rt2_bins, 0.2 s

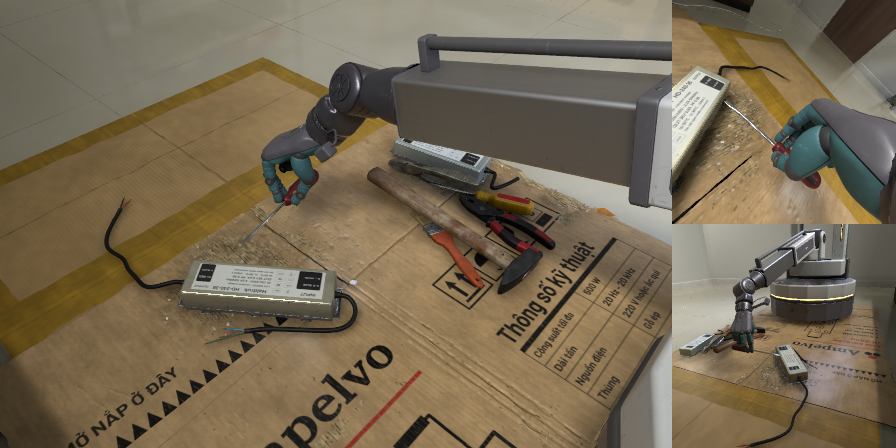R 846 7 95, -2 6 -100, 93 37 0, 11, tips 15 33 121, 23 60 122, 6 58 123, -8 29 64, -17 31 56. Camera 325 434 655, 51 -53 -68, -72 -69 0

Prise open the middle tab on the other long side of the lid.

0 132 114 114 128 127 144 255 128 128 128 128 128 128 128 128 128 128 128 128 128 128 128
